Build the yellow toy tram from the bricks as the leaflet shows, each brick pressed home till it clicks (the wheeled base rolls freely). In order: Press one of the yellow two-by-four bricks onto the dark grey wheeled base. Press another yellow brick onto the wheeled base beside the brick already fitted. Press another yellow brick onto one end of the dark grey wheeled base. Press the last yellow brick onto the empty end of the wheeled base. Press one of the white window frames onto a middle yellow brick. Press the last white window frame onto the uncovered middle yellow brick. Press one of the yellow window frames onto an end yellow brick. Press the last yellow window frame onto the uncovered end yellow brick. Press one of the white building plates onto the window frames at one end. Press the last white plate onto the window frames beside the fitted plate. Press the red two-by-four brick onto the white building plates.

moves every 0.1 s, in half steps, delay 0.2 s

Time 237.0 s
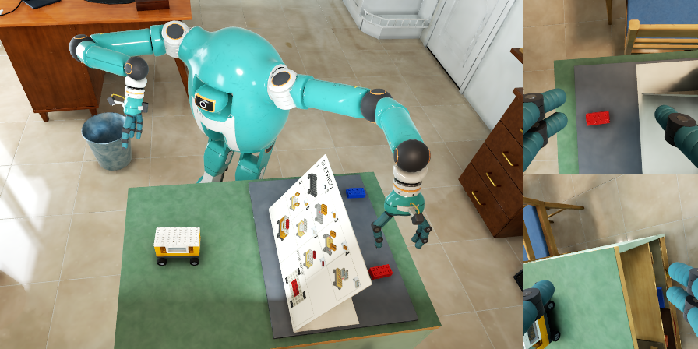C549 R408740487486588455501546589099t500441646i512558647m488558647e358702559 L601708377511594468401510494077t500548646i512454647m488454647e595673467

L522602532522486511500
L521602535522488511500
L520600533522490511500
L518596529518492508500
L516590524513494506500
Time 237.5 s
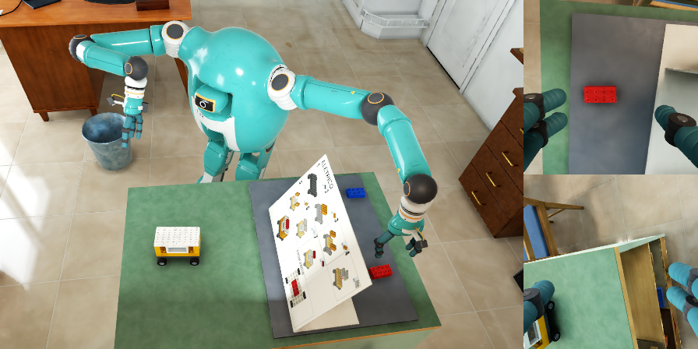C549 R408740487486588455501546589099t500441646i512558647m488558647e358702559 L609735386504599489402502483077t500548646i512454647m488454647e595676467

L514574518508496503500
L511554511
L505528507
L501508502
hold
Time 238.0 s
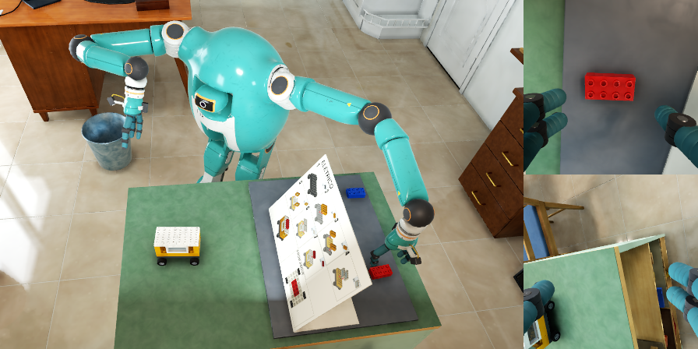C549 R408740487486588455501546589099t500441646i512558647m488558647e358702559 L613757393499600500403499477077t500548646i512454647m488454647e595682463

hold
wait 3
L499498498
hold
hold
hold
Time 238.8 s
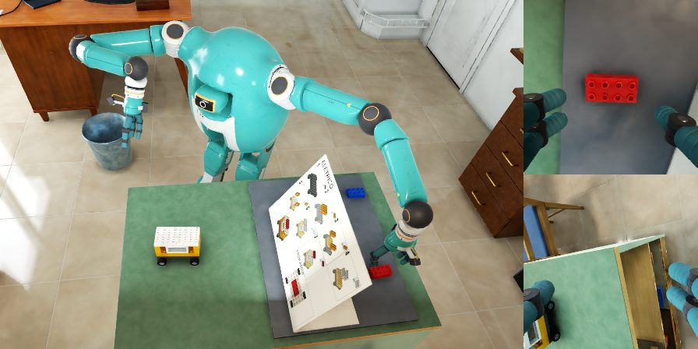C549 R408740487486588455501546589099t500441646i512558647m488558647e358702559 L613758393500600500403500478077t500548646i512454647m488454647e595682463

L500518500500498500500
L499540498
L498554496
L499558498
L502544499
L500526500
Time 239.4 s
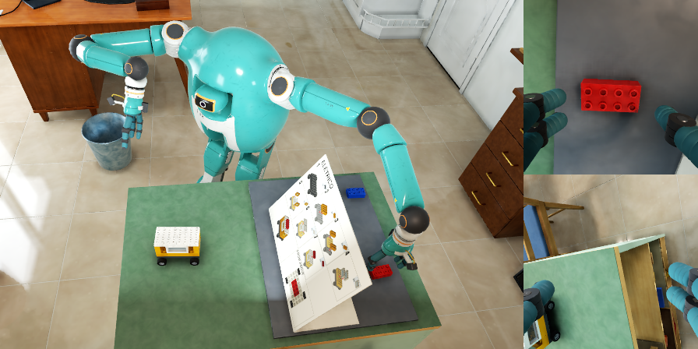C549 R408740487486588455501546589099t500441646i512558647m488558647e358702559 L613765392499600500403499477077t500548646i512454647m488454647e594685462

L500512500
hold
L500500500
hold
Lt500496500i500504500m500504500
Lt500488500i500512500m500512500
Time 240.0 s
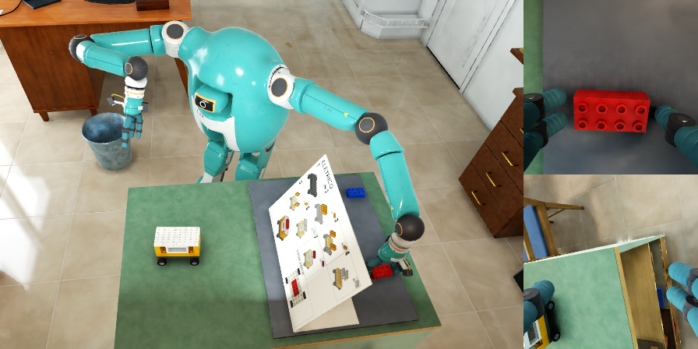C549 R408740487486588455501546589099t500441646i512558647m488558647e358702559 L613772392500600500403500477077t500548646i512454647m488454647e593689460

Li500512500
Lt500498500i500502500m500502500
Lt500489498i500508499m500508499
Lt500477495i500516497m500516497
L500498500t500470492i500523495m500523495
L500484500t500472492
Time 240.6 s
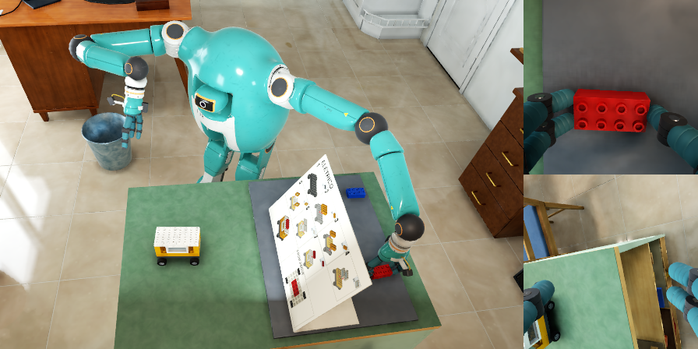C549 R408740487486588455501546589099t500441646i512558647m488558647e358702559 L613772392500600500403500477059t500539645i512462647m488462647e593688460

L500466500t500470491i500526494m500525494
L500448500
L500440500
L500446500
L500462500
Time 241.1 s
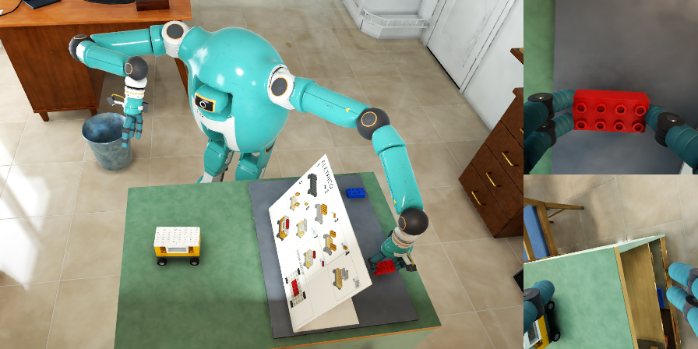C549 R408740487486588455501546589099t500441646i512558647m488558647e358702559 L613763392500600500403500477057t500537645i512463646m488463646e594685462

L500480500
hold
hold
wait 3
L501502502
hold
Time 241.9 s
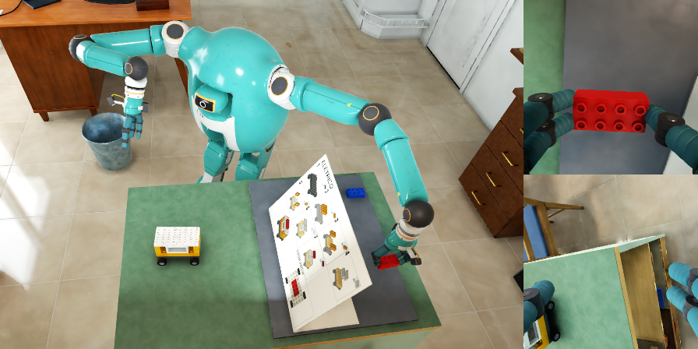C549 R408740487486588455501546589099t500441646i512558647m488558647e358702559 L613756392500600500403500477057t500537645i512463646m488463646e594682463

hold
hold
L498478486497500499500
L499452470492500497500
L500428463486500493500
L501408461481500490500
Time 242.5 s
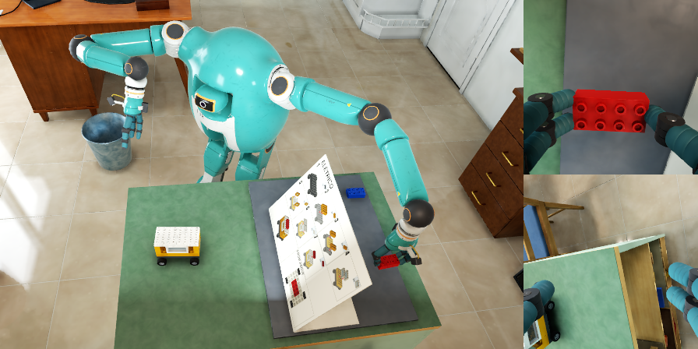C549 R408740487486588455501546589099t500441646i512558647m488558647e358702559 L613755391500600499403500477057t500537645i512463646m488463646e594682463

L502398462479502491500
L502398462478502489500
L499402461478502489500
L495400461479502491500
L483402464479502491500
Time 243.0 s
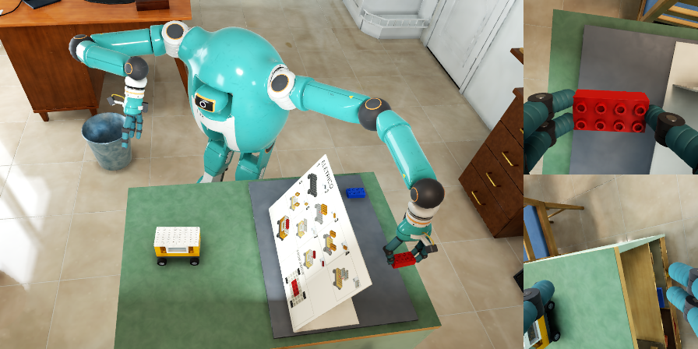C549 R408740487486588455501546589099t500441646i512558647m488558647e358702559 L613731380508598482403504478057t500537645i512463646m488463646e594678464

L468406468480502493500
L446416474483504494500
L426430483484506498500
L408450492487506501500
L399466500490506502500
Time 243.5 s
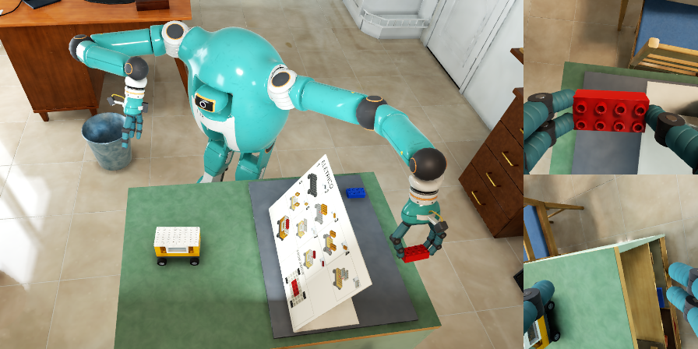C549 R408740487486588455501546589099t500441646i512558647m488558647e358702559 L606704371514592464402507479057t500537645i512463646m488463646e591675462

L393482507495508504500
L392494511498508505500
L391502514499508507500
L392504516499508507500
L395506517500508506500e487496488
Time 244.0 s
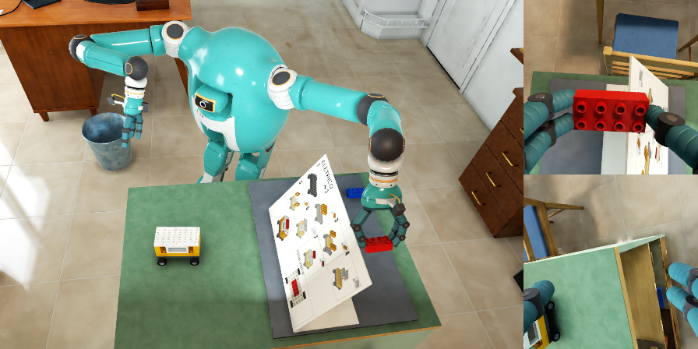C549 R408740487486588455501546589099t500441646i512558647m488558647e358702559 L579696371510589456401503485057t500537645i512463646m488463646e591674463

L393508518503506507500e483500485
L394510520503506507500
L394518521504506505500
L395520523506506504500
L395524523509504505500
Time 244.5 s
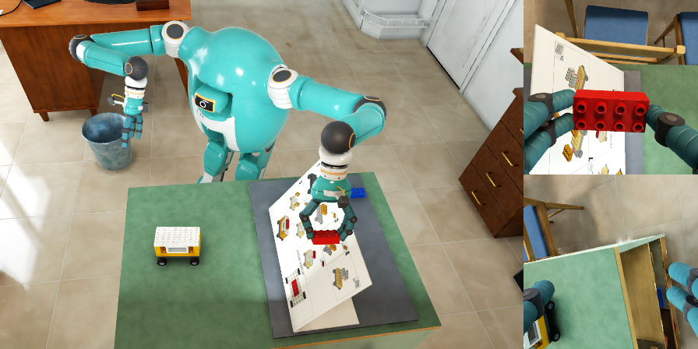C549 R408740487486588455501546589099t500441646i512558647m488558647e358702559 L549698376502590456400497491057t500537645i512463646m488463646e587674459

L398526524510504504500
L398530526512504502500
L401534527513504501500
L404540528517502500500
L405544532519502499500
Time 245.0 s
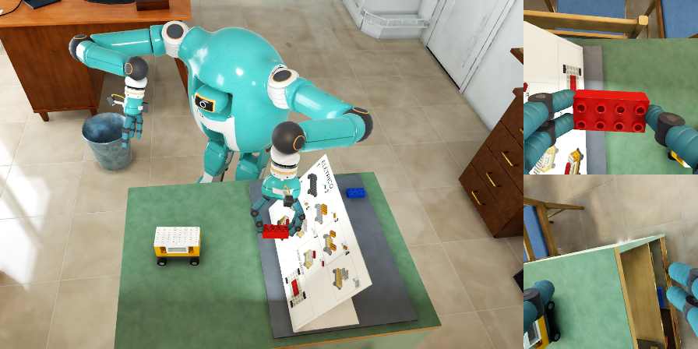C549 R408740487486588455501546589099t500441646i512558647m488558647e358702559 L520705383497593463400495495057t500537645i512463646m488463646e576678449

L405546532519502499500
L407546531519502499500
L410548532519500499500e427514476
L408550533521500498500
L408550533522502500500
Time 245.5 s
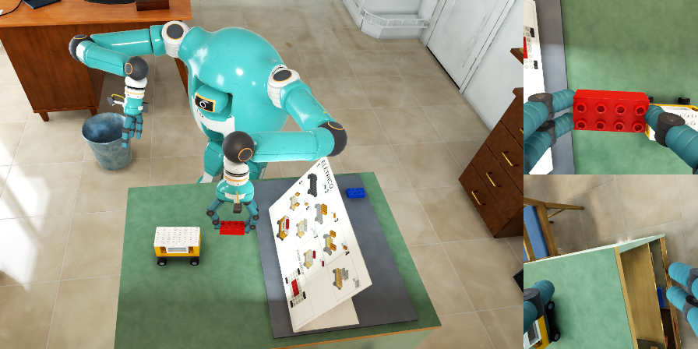C549 R408740487486588455501546589099t500441646i512558647m488558647e358702559 L494717391498598479400497496057t500537645i512463646m488463646e557683439

L411550532519502499500
L415552530516500498500
L421554528511500500500
L430554524507500501500
L447548519
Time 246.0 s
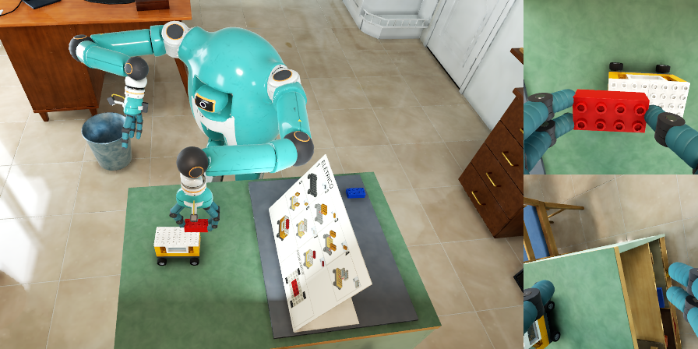C549 R408740487486588455501546589099t500441646i512558647m488558647e358702559 L469731401500600497400500496057t500537645i512463646m488463646e535689435

L464534512
L481518506t500471492i500525495m500524495
hold
hold
hold
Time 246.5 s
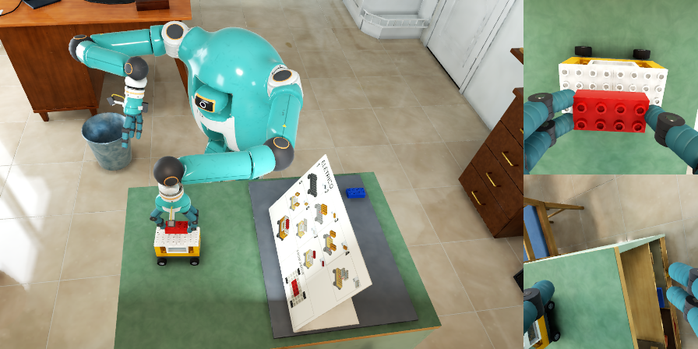C549 R408740487486588455501546589099t500441646i512558647m488558647e358702559 L456741405500600500400500496057t500537645i512463646m488463646e525694435

hold
L499508503497500499500
L497518503497500497500
L498526501
L497528499497500499500
L498522501
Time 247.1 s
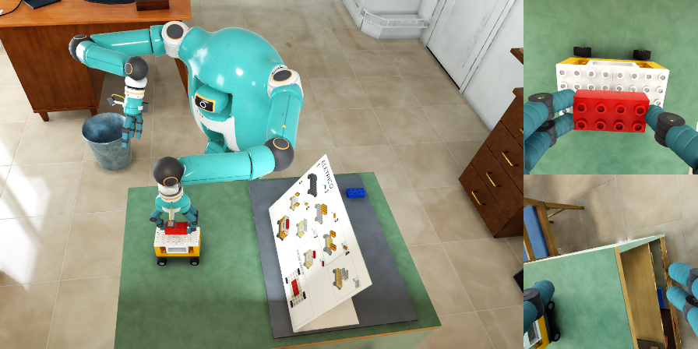C549 R408740487486588455501546589099t500441646i512558647m488558647e358702559 L456743406500600499400500496057t500537645i512463646m488463646e525695435

L501516502
L500508500
hold
hold
L500500500
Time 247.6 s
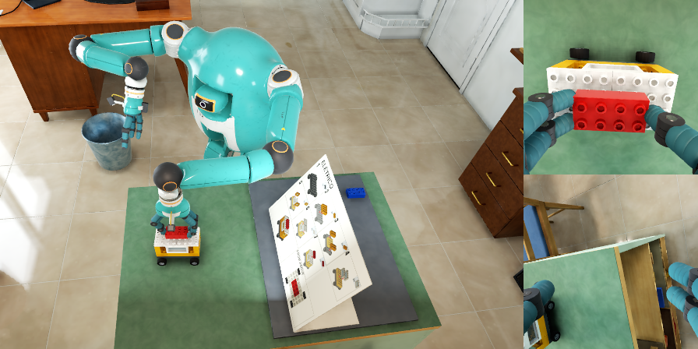C549 R408740487486588455501546589099t500441646i512558647m488558647e358702559 L456748406501600498400501496057t500537645i512463646m488463646e525697435

hold
L500502500
L500504500501500502500
L500506500
L502506499
L500508500
L500510500
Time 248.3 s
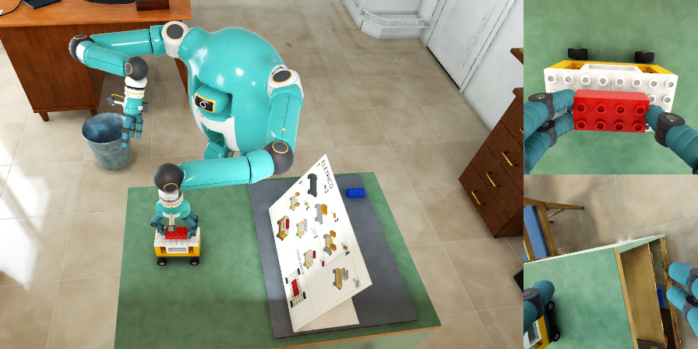C549 R408740487486588455501546589099t500441646i512558647m488558647e358702559 L456749406500600498400500496057t500537645i512463646m488463646e525698435

L500514500
L502518499
L502522499
L502526499
L502530499
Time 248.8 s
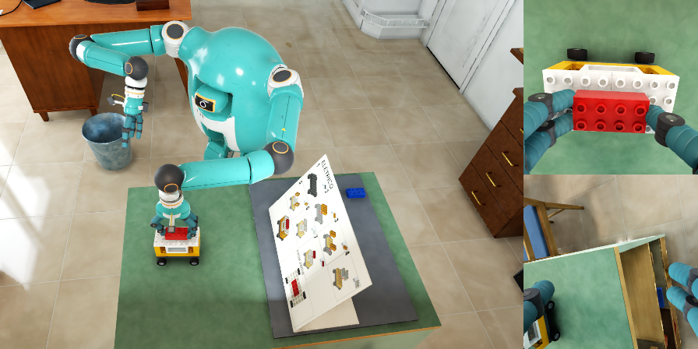C549 R408740487486588455501546589099t500441646i512558647m488558647e358702559 L456750406500600498400499496057t500537645i512463646m488463646e525698435

L502532499
L502528499i500524495
hold
L504520498
L504514498
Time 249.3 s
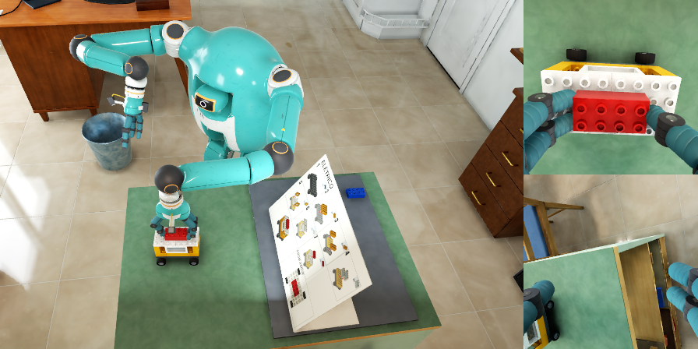C549 R408740488486588455501546589099t500441646i512558647m488558647e358702559 L455751406499600497400499496057t500537645i512463646m488463646e525699435

L504506498
L502502499
L502500499
hold
hold
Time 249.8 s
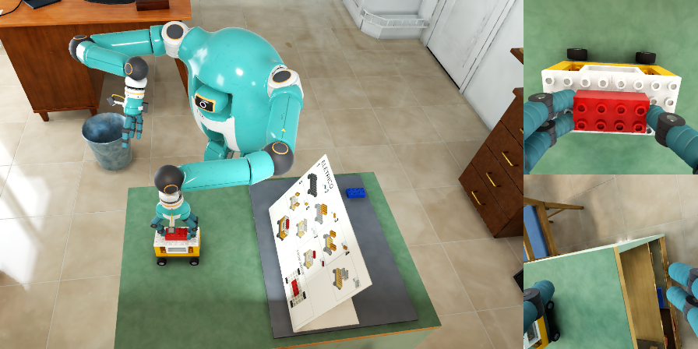C549 R408740487486588455501546589099t500441646i512558647m488558647e358702559 L456751406500600498400500496057t500537645i512463646m488463646e525698435

hold
hold
hold
Lt500477495i500518497m500518497
L500500500t500492499i500506499m500506499
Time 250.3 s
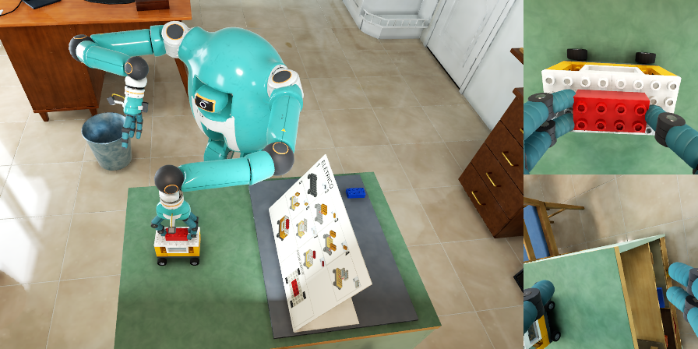C549 R408739487486588455500546589099t500441646i512558647m488558647e358702559 L456750406500600498400500496057t500537645i512463646m488463646e525698435

Lt500501500i500499500m500499500
L500498500t500502500i500498500m500498500
Lt500503500i500497500m500497500
L500496500t500503500i500496500m500496500
L500482500t500508500i500492500m500492500
L502466504498500501500i500494500m500494500
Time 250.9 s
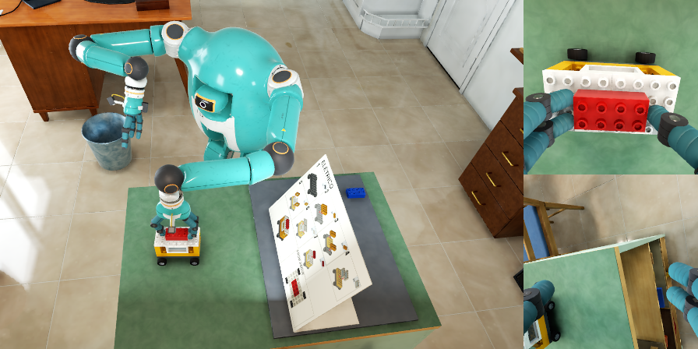C549 R408740487486588455501546589099t500441646i512558647m488558647e358702559 L456750406500600498400500496063t500540645i512460646m488460646e525698435

L512454519491500506500t500505500
L525452535486500512500
L539456547479500517500
L545460557475500519500
L544464560475500519500
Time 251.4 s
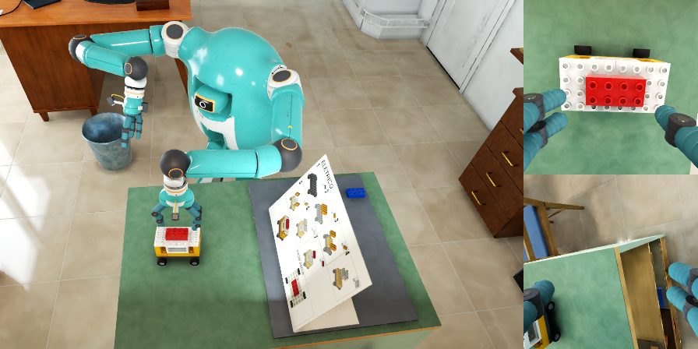C549 R408740487486588455501546589099t500441646i512558647m488558647e358702559 L458740409495600492400495496077t500548645i512454646m488454646e533694434

L541466559477500518500
L535472548483500516500
L525482535487500512500
L511492517493502505500
hold
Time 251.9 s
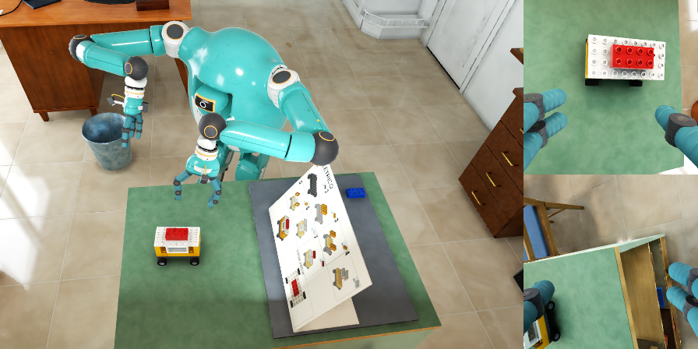C549 R408740487486588455501546589099t500441646i512558647m488558647e358702559 L469730424478593470403477499077t500548645i512454646m488454646e556689438

L500500500500500500500
hold
hold
hold
hold
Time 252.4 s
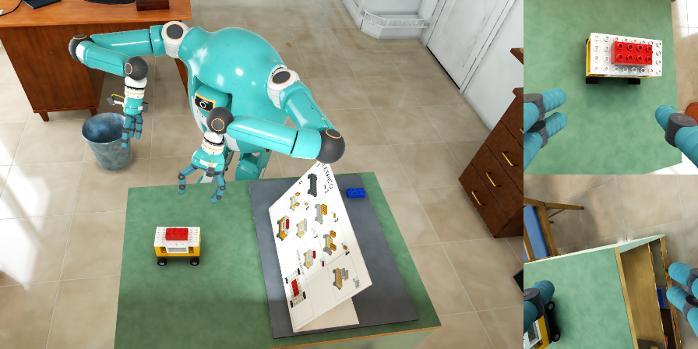C549 R408740487486588455501546589099t500441646i512558647m488558647e358702559 L471729426476591467403474500077t500548645i512454646m488454646e559688439

hold
hold
hold
hold
hold
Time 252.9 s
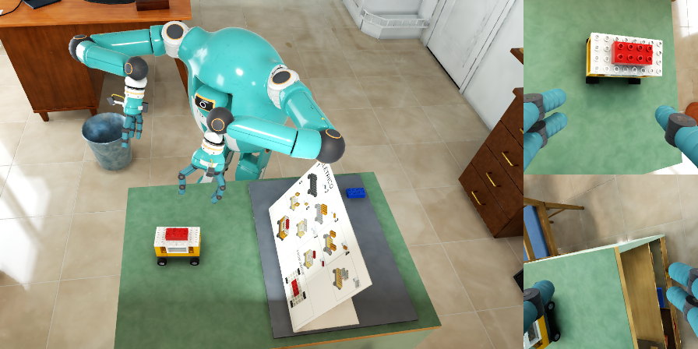C549 R408740487486588455501546589099t500441646i512558647m488558647e358702559 L471729426476591467403474500077t500548645i512454646m488454646e559688439

hold
hold
hold
hold
hold
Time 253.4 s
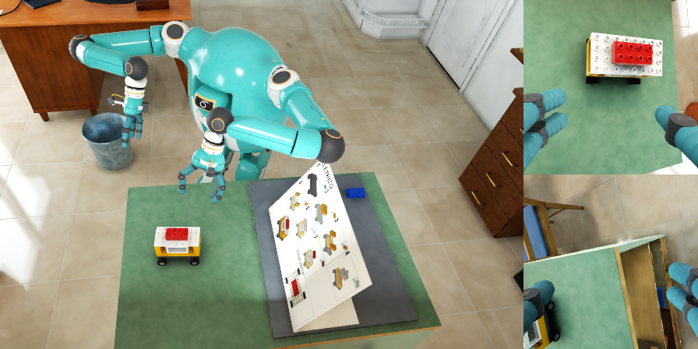C549 R408740487486588455501546589099t500441646i512558647m488558647e358702559 L471729426476591467403474500077t500548645i512454646m488454646e559688439

done
